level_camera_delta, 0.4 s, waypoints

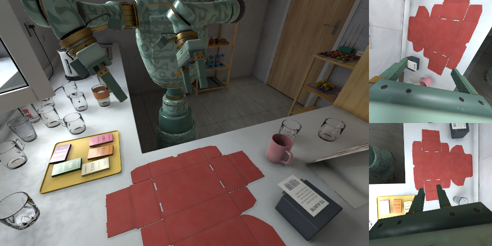R -165 212 393, 42 91 -4, 49 -26 -83, 30. L 32 241 493, 19 84 -51, -31 54 78, 110. Base. Camera 1369, 0 61 79, 100 1 0

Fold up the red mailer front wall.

R501605498500500500500 L500605499501500500500 B500500500
